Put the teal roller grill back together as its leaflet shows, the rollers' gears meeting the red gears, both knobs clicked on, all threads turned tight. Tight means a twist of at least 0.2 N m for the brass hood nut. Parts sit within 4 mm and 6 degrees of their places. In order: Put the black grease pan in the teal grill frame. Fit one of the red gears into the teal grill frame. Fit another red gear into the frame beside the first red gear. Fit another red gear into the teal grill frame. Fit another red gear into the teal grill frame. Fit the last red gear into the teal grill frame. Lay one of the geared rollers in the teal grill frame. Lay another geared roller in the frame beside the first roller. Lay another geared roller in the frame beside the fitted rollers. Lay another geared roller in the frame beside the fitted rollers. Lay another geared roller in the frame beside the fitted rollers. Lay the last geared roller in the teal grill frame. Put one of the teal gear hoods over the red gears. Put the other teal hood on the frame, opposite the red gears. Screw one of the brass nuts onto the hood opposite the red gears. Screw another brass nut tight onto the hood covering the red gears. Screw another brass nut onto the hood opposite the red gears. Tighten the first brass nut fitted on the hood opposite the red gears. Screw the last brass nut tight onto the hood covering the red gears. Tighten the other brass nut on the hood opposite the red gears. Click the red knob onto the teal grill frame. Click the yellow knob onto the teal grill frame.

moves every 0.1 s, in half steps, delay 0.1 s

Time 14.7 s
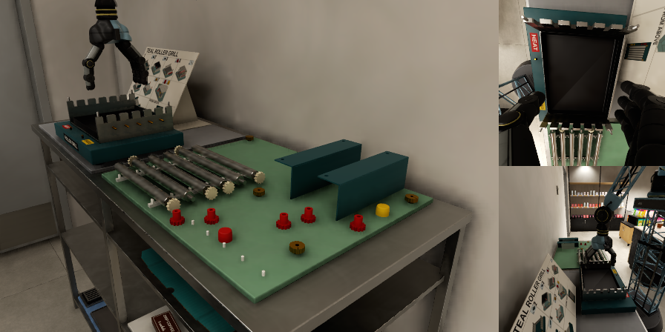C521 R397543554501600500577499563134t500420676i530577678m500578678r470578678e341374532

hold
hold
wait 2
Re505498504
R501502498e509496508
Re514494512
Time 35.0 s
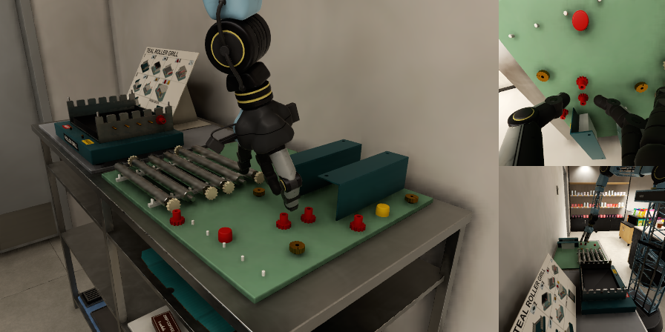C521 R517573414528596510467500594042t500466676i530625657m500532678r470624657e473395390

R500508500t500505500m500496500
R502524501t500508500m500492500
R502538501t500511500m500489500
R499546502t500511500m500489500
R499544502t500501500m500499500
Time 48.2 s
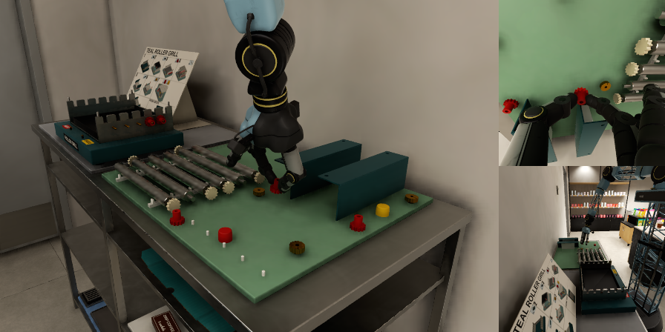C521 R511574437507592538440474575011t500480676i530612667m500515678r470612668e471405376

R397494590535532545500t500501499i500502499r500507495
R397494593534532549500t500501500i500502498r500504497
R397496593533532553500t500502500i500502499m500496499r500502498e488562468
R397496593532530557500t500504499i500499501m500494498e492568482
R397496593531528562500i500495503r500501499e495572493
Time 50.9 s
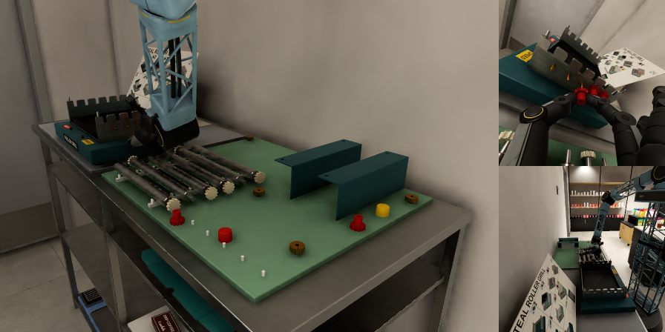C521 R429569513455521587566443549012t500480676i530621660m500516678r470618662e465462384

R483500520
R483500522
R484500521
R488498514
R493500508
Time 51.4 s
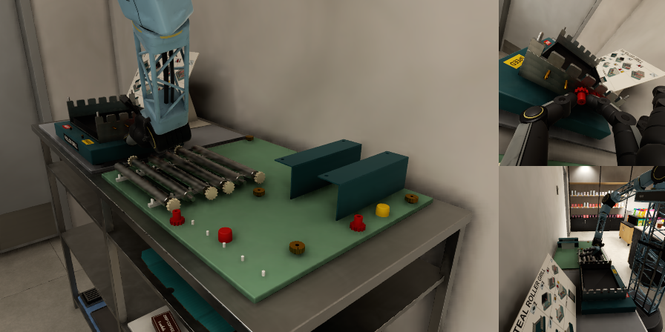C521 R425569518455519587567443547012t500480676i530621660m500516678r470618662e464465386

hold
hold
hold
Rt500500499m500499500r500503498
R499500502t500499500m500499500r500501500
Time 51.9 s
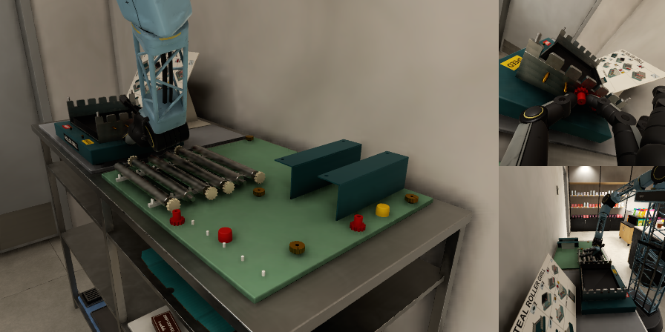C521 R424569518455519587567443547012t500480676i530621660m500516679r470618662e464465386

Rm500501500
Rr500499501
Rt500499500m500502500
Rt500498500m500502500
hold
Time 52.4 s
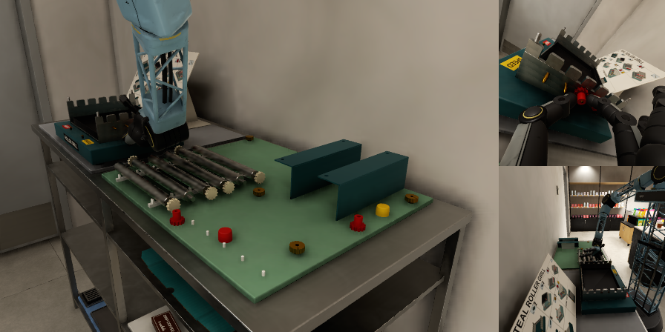C521 R424569519455519587567443547015t500479676i530621660m500518679r470618663e464465386

R501500498t500496500i500502499m500505500r500503497
R505500494t500493500i500502498m500507500r500505496
R514498481t500490500i500502498m500510500
R525494466t500489500m500510500
R536486444493500499500t500493500i500502499r500505496
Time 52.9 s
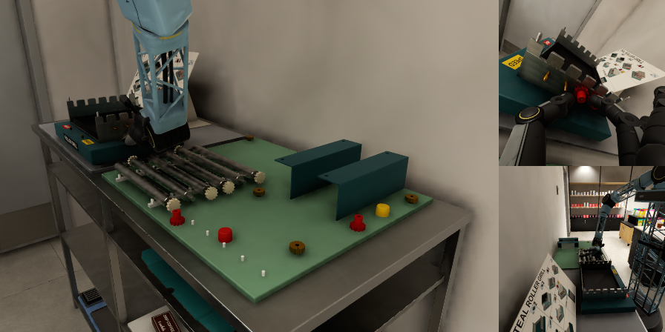C521 R426569516455519587567443547031t500471676i530623658m500526679r470621661e464463384

R546480423483502498500
R550478400466504496500e513392442
R550484386453504496500e506380430
R544488390449506495500e503376442
R536494404448508492500e513376482
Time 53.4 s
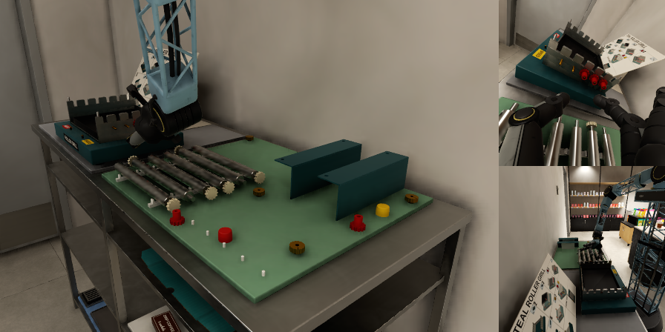C521 R438565492459543581568455558042t500466676i530625657m500532679r470625657e466438369

R533496414448510492500e524368524
R532496416446512492500
R533496414443514489500
R533498412440514487500
R533498409438518485500
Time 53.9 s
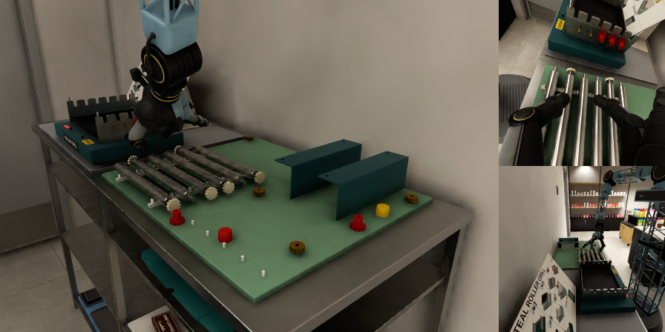C521 R447565469472578556573479565042t500466676i530625657m500532679r470625657e472404381

R535498408438520483500
R535498406438520480500
R536498404438522477500e506428647
R539500396437524474500
R541504387440522474500
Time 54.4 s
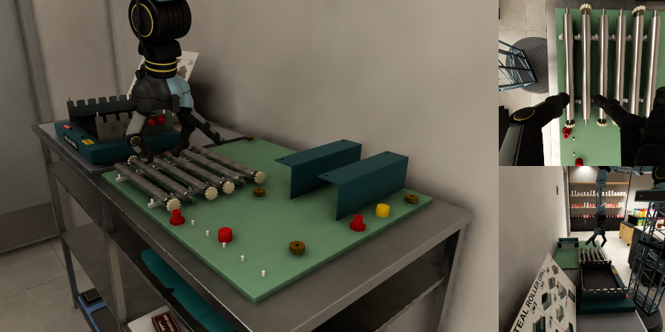C521 R457565443494599512583499555042t500466676i530625657m500532679r470625657e474384410

R541512390446520474500
R535522406456516477500e506534580
R521534436469510484500e510548549
R512538465482506490500e510552528
R502530489491502495500e507540522
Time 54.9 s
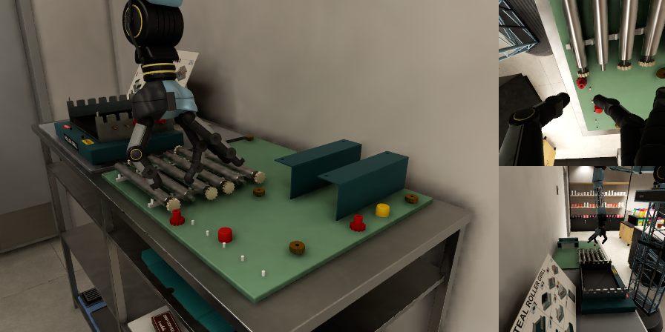C521 R465570419511597476591500542042t500466676i530625657m500532679r470625657e476390426

R500516500e504522511
R499506502
hold
hold
hold
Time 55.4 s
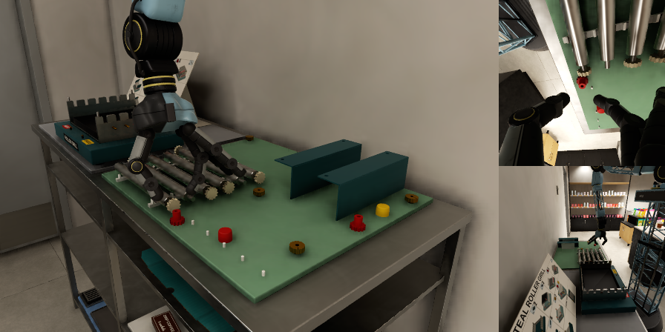C521 R466573418512596474591500541042t500466676i530625657m500532679r470625657e476393427

hold
hold
R500502500t500501500m500498500
R500508500t500505500m500494500
R500524500t500508500m500491500
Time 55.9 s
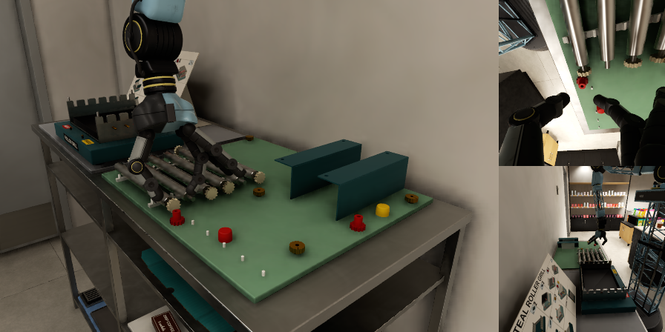C521 R466574418512596474591500541039t500467676i530625657m500530679r470625657e477394427

R500538500t500511500m500489500
R499546502t500512500m500493499
R500544500t500506500m500493499e506546500
R500530500t500505500e504534493
R500516500t500502499i500499501m500494499r500499501e502516494
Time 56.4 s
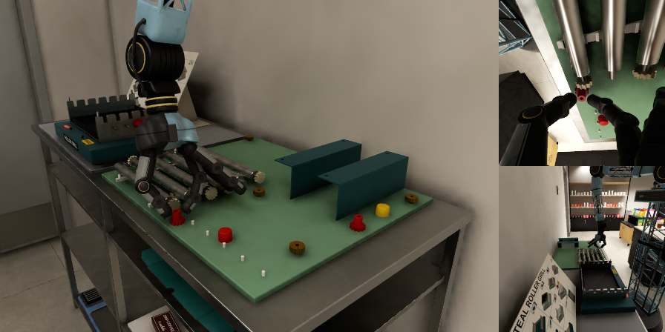C521 R466584418512596473591500541015t500479676i530625657m500518678r470625657e478404428

Rt500502500i500500499m500499500r500500499e501504496
Rt500503499i500499500m500497499r500499500
Rt500506498i500497503m500493497r500496503
Rt500508497i500494505m500489496r500494505
Rt500506498i500492506m500491497r500492506
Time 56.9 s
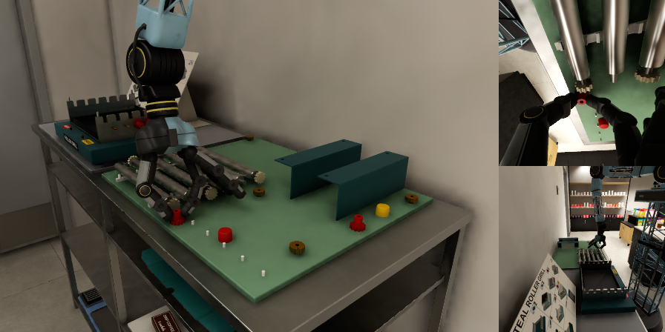C521 R466584418512596474591500541010t500481675i530623659m500515677r470621660e478404427

Ri500491507r500492506
Ri500493505m500492497r500492506
R500496500i500497502m500493498r500492505
R499488502t500504499m500494498r500492505
R496466505505498504500r500492505
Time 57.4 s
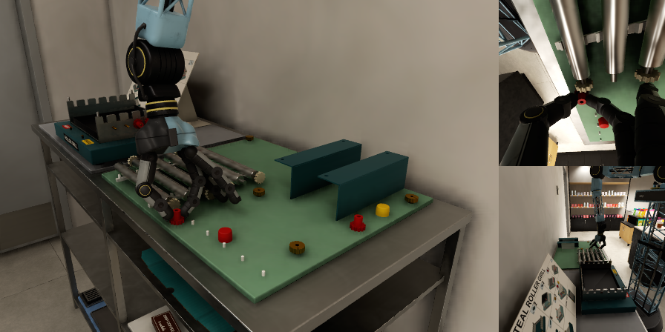C521 R466584418512596474591500542010t500482675i530606672m500516678r470609668e478404427

R492444515512494508500m500494498e493432472
R481432539524488516500t500503499i500505496m500495498r500495503e487418454
R467436567537482522500i500506496m500496498
R456454592548476527500t500502499i500508495m500497499r500501500
R449474607556474530500i500509494r500504498
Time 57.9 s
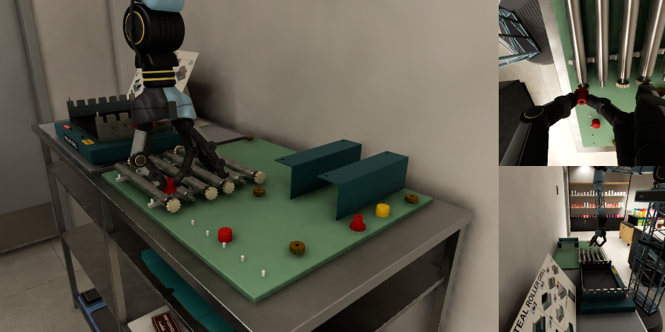C521 R459569432500600498585501553011t500481676i530608670m500516677r470603672e475387415

R450488608561472530500t500503499m500495498
R451494606564474527500i500502498m500493498r500501500
R453494602567474524500t500504499i500499501r500497502
R451496604569476521500i500498501r500495503e483608362
R450498605572478518500e482626388
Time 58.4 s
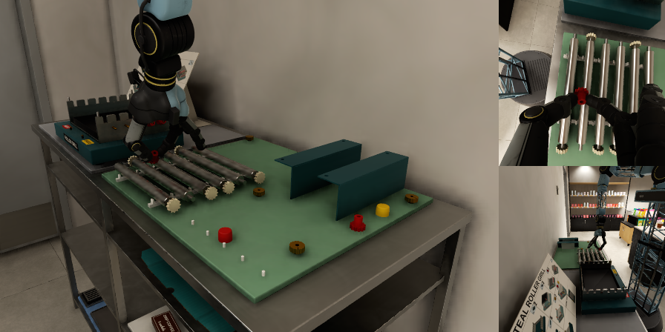C521 R446567460473585545571486569011t500481676i530610669m500515678r470604672e473401386

R447498611573480517500t500503499m500495498e487640427
R448500617573482514500i500505496m500496499r500501499e491642471
R445504620573486511500t500502499i500508494m500498499r500505497e498646517
R445510617564490509500i500510493r500508495e498640538
R446516610553494507500t500501500i500511492m500499499r500509494e488638532
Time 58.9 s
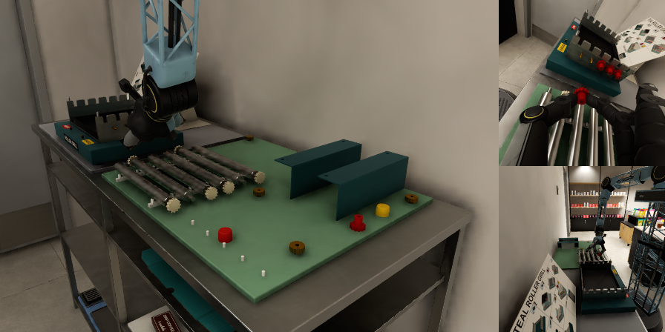C521 R432566490455542579563453561011t500481676i530609670m500516678r470606671e472434383

R450516590537498503500i500510492m500497499r500509494e481618518
R456516568524500503500t500502499i500505496m500495498r500505497e481590513
R472510544513500501500t500504499i500502499m500493498r500499501
R484504524i500501500m500494498r500494504
Rr500493504
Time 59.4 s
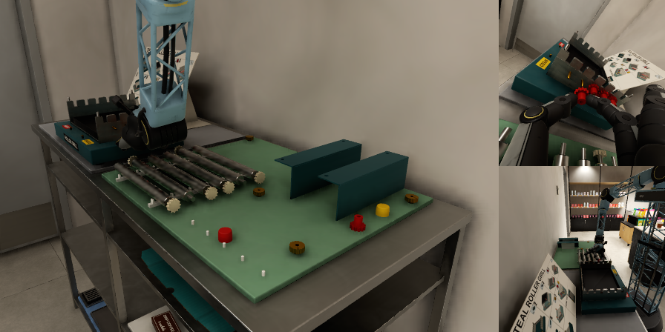C521 R423569505453525585563443552011t500481676i530615665m500516677r470611667e469453387

Rt500503499i500499501m500496499
R500500500t500502499m500497499r500499501
Ri500501499m500498499r500503499
R499500502502500501500t500501499i500503497r500505497
Rt500501500i500504496r500506496
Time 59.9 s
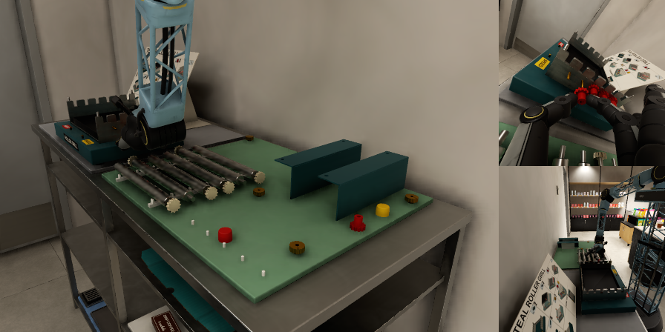C521 R423569505453525585564443552011t500481676i530615665m500516678r470609669e469453387

Rt500502500i500501499m500496499
Rt500504499i500495503m500493498r500501500
Ri500492505r500494504
Ri500492505m500495499r500494504
R497502503502502501500t500503499i500494504m500497499r500499501
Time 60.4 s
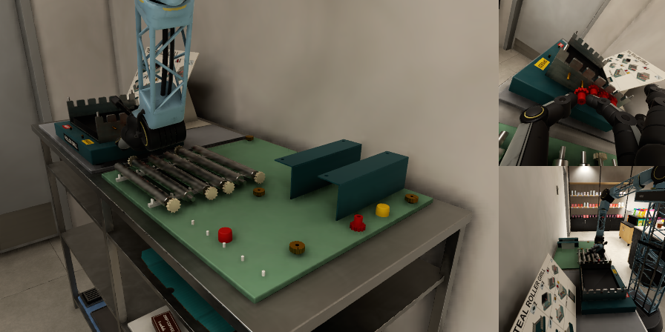C521 R423569505453524585564443552011t500481676i530610668m500515678r470609669e469454387

R492502509505502504500t500502499i500499501r500500499
R487502515509502505500i500503498m500498499r500503498
R483502520507502504500t500501499i500506496r500505496
R483500520t500501500i500507495
R484500521i500507496m500498499r500506496
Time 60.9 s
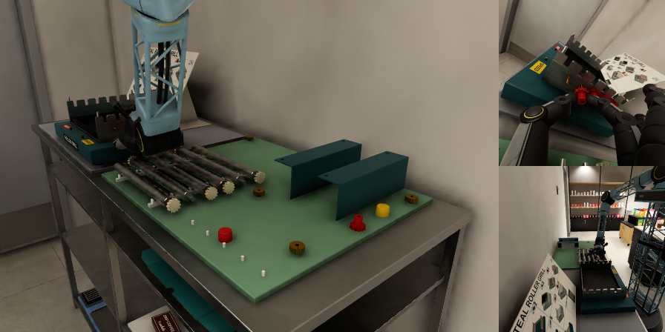C521 R420569509454519587566442548012t500481676i530613666m500516678r470614666e467459386

R483500522t500502500m500497499
R485500517i500501500r500501499
R492500509i500501499r500502498
R497500503i500502498m500498499
R499500502t500501499i500503497r500501499
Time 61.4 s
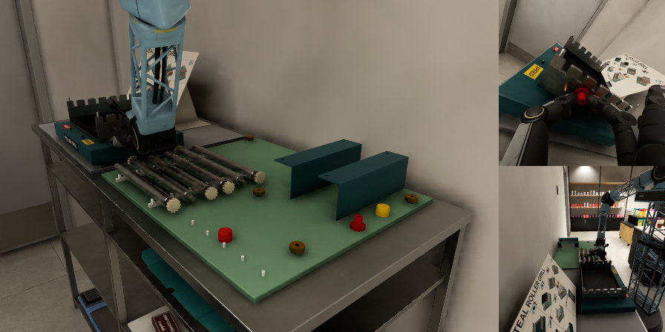C521 R417569513454519587566442548012t500481676i530617664m500516678r470618662e466461388

Rm500499500
Ri500505495r500501500
Ri500505496m500498500
Ri500503498m500499499r500500499
R499500502t500500501i500500501m500500499r500499501
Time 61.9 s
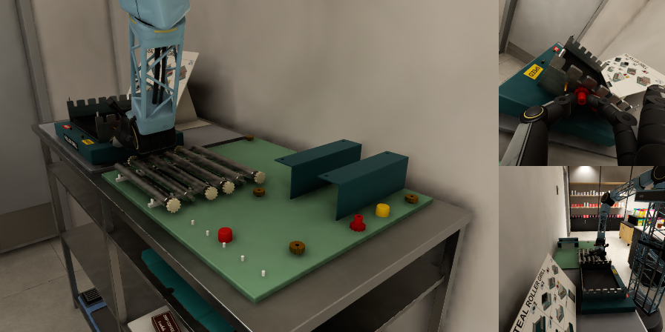C521 R417569513454519587566442548012t500481676i530617663m500517678r470619662e466461388

Rt500499500
R499500502m500501500
Rt500498500m500501500
Rt500497500i500501499m500502500r500500499
Rt500499500i500502498m500501500r500501499
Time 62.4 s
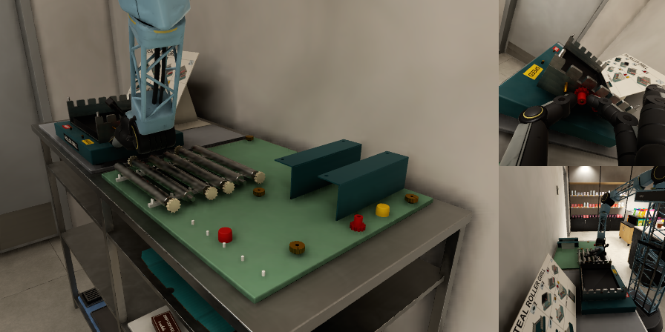C521 R417569513454519587566442548015t500479676i530614666m500518678r470618663e466462388

R501500498t500496500i500506495m500504500r500503497
R503500497t500493500i500506496m500507501r500505496
R509498487t500490500m500510501r500504496
R518496476t500490500i500505495m500511500r500503497
R530480463497500503500i500507494r500502498
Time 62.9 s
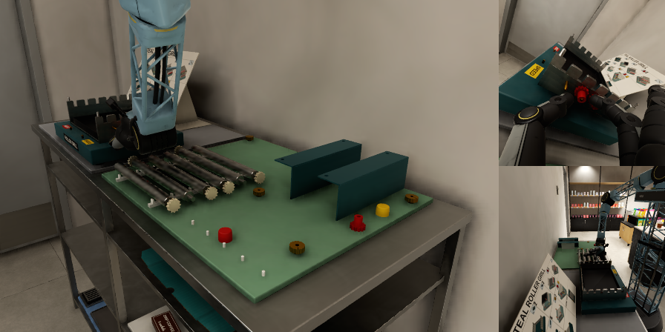C521 R419569510454519587566442548034t500470676i530618663m500528678r470623658e466460386

R540462455495502506500i500507494
R551438449485504514500e514412459
R562418445475506523500e508396440
R573418442468508530500e502392438
R578434441464510535500e500396452
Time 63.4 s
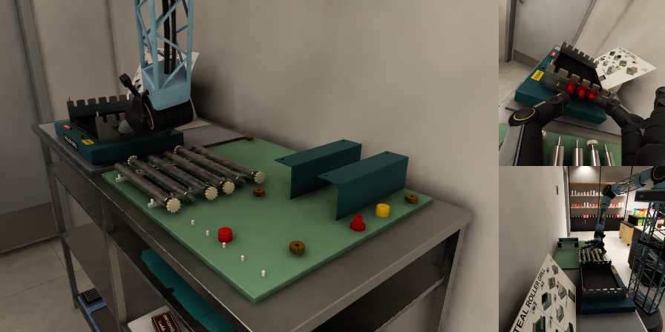C521 R433553497455527585576462552042t500466676i530625657m500532678r470624657e468438374

R584450441460512537500e504394477
R590460438457516540500
R591468436453520541500
R591476436452524543500
R591482439450526541500
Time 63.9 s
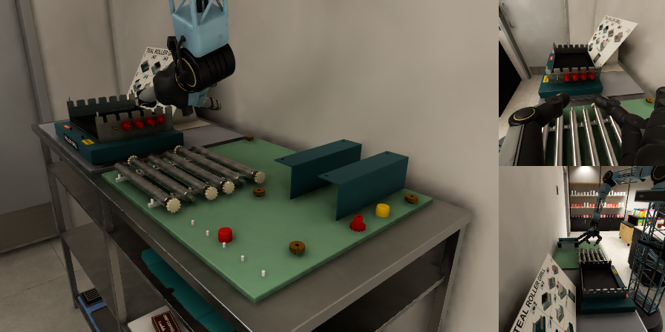C521 R458543479456545578590517541042t500466676i530625657m500532678r470624657e472409379

R587486441452528540500
R586488442450530539500
R583492442450534539500
R581494444451536537500
R579498444452538533500
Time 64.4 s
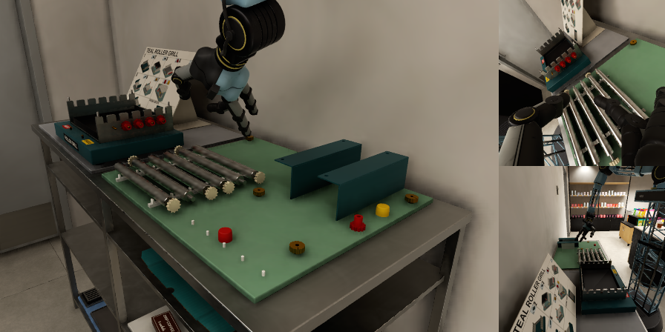C521 R478541465458560568584554503042t500466676i530625657m500532678r470624657e474390398

R579498444452540533500
R577498446452542530500
R579502447454544528500
R579504447453546526500
R579506444453548526500
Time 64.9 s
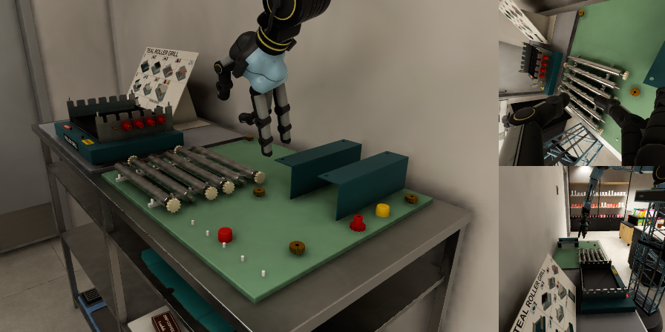C521 R498541450464575555558564450042t500466676i530625657m500532678r470624657e474384415

R579506444456550523500
R580508443457550521500
R581510441457552518500
R584514441457554515500
R588520439458556514500
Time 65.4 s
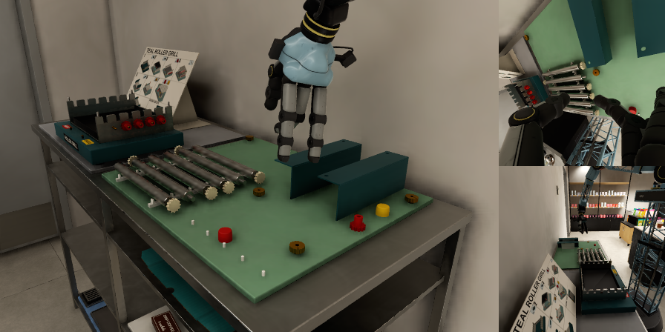C521 R520543435470587539513545411042t500466676i530625657m500532678r470624657e475389428

R591526436460558512500
R592536432461558508500
R592546432462556507500
R588562436465554504500
R577578446469550502500
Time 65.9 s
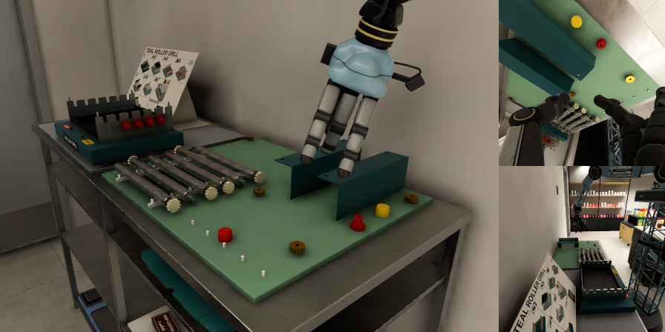C521 R546554416478595520459510409042t500466676i530625657m500532678r470624657e478410433

R555592458474542499500
R534594474483530498500
R515582486490518496500
R504560495495508496500
R501534498
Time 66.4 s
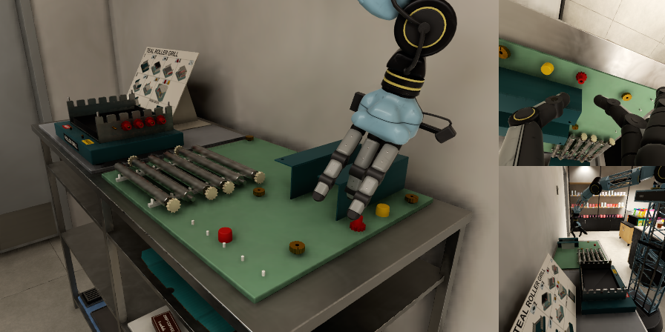C521 R553571411481597514442500418042t500466676i530625657m500532678r470624657e477434429

R498514499
R498504499
hold
R499502502
hold
hold
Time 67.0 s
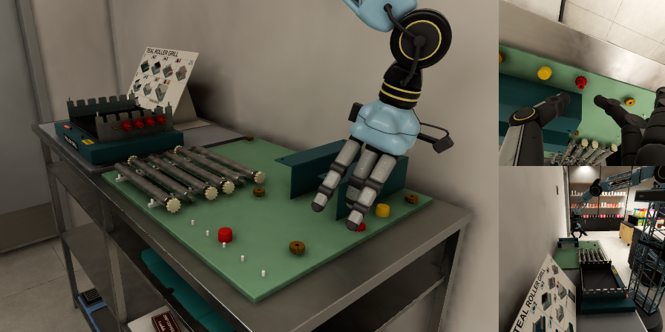C521 R553573411482597514442501418042t500466676i530625657m500532678r470624657e477436428

hold
R500502500t500503500m500498500
R500508500t500507500m500494500
R500524500t500510500m500491500
R502538501499502502500t500512500m500489500
R503548503t500506500m500489500
R503546503498500499500t500506500m500495500
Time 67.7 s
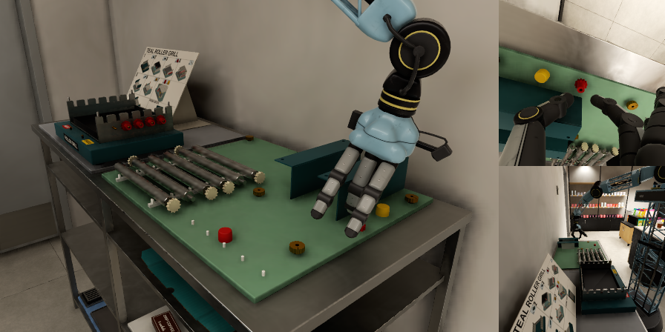C521 R553579411481597513442500419023t500476676i530625657m500523678r470624657e476445426

R502532501t500504500m500496500
R500514500t500504499i500499501m500497499r500499501
R501504498t500502500i500500501m500499500r500501500
Rt500502499m500498499
R500500500t500505498i500497503m500493498r500496503
